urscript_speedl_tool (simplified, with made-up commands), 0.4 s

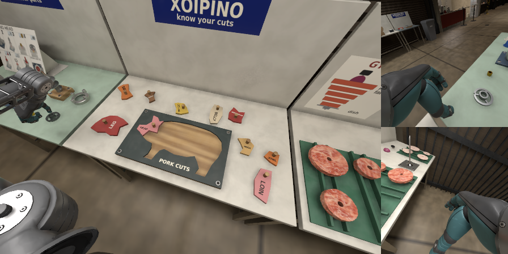R 419 398 -195, 2 98 20, 85 9 -52, 96, tips 15 -12 123, 21 106 124, 4 106 125, -13 107 122. L -686 506 428, -22 93 30, 72 -5 69, 46, tips 15 -16 124, 24 -77 125, 7 -77 125, -10 -40 66. Base. Head 44 55. Camera 645, 0 82 58, 100 0 0

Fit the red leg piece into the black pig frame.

right: speedl(in_tool([0.000, 0.000, 0.000, 0.00, 0.00, 0.00]), a=5)
right: rq_move(0)
right: set_thumb([0.000, 0.000, 0.000])
right: set_index([0.000, 0.000, 0.000])
right: set_middle([0.000, 0.000, 0.000])
right: set_ring([0.000, 0.000, 0.000])
left: speedl(in_tool([-0.012, 0.017, -0.001, -0.03, -0.04, 0.11]), a=5)
left: rq_move(133)
left: set_thumb([0.000, 0.000, 0.000])
left: set_index([0.000, 0.000, 0.000])
left: set_middle([0.000, 0.000, 0.000])
left: set_ring([0.000, 0.000, 0.000])
set_base([0.000, 0.000, 0.000])
set_head([0.00, 0.00])
